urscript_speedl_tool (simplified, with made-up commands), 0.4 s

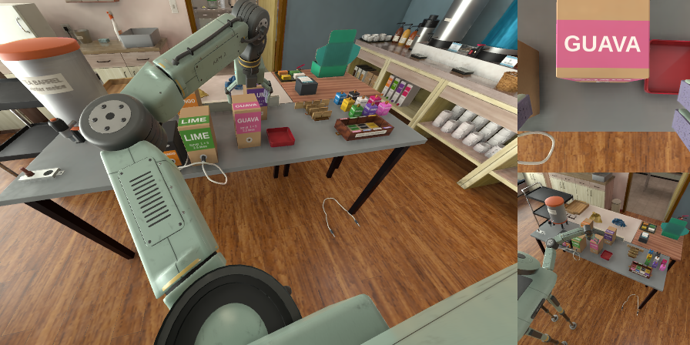R -38 286 622, -7 92 38, 98 0 20, 120. Base. Camera 1328, 0 74 68, 100 0 0

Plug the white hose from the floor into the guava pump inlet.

speedl(in_tool([-0.222, 0.023, -0.062, 0.00, -0.16, 0.00]), a=5)
rq_move(0)
set_base([0.000, 0.000, 0.000])
